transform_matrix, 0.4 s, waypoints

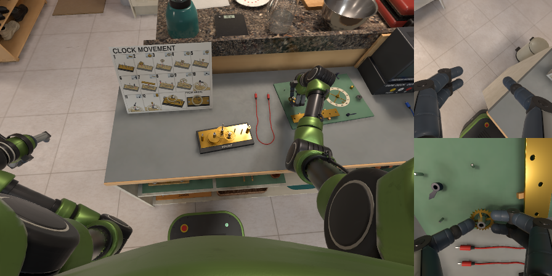R 661 -463 38, 0 0 -100, -100 0 0, 23, tips 0 -21 129, 12 20 130, -12 19 130. L 389 535 235, 39 38 -84, 70 -71 0, 67, tips 0 43 145, 12 -41 147, -12 -41 147. Base. Camera 96 -5 822, 44 -3 -90, -7 -100 0
right matrix: 0.002 -1.000 0.002 0.661 -1.000 -0.002 -0.003 -0.463 0.003 -0.002 -1.000 0.038; gripper: 0.023; thumb: 0.000 -0.021 0.129; index: 0.012 0.020 0.130; middle: -0.012 0.019 0.130
left matrix: 0.596 0.704 0.388 0.389 0.591 -0.711 0.382 0.535 0.544 0.002 -0.839 0.235; gripper: 0.067; thumb: 0.000 0.043 0.145; index: 0.012 -0.041 0.147; middle: -0.012 -0.041 0.147
base: 0.000 0.000 0.000

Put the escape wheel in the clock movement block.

right matrix: 0.002 -1.000 0.001 0.660 -1.000 -0.002 -0.002 -0.463 0.002 -0.001 -1.000 0.044; gripper: 0.008; thumb: 0.000 -0.016 0.127; index: 0.012 0.017 0.129; middle: -0.012 0.017 0.129
left matrix: 0.595 0.704 0.388 0.389 0.591 -0.711 0.382 0.535 0.545 0.002 -0.839 0.236; gripper: 0.066; thumb: 0.000 0.042 0.145; index: 0.012 -0.041 0.146; middle: -0.012 -0.041 0.146
